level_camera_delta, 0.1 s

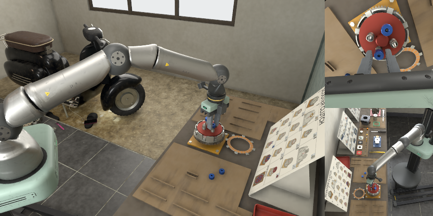R 187 621 797, 0 100 0, 80 0 60, 28. Base. Camera 1506, -2 56 83, 100 3 0

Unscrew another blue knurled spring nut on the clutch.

R500500500500558500500 B500500500
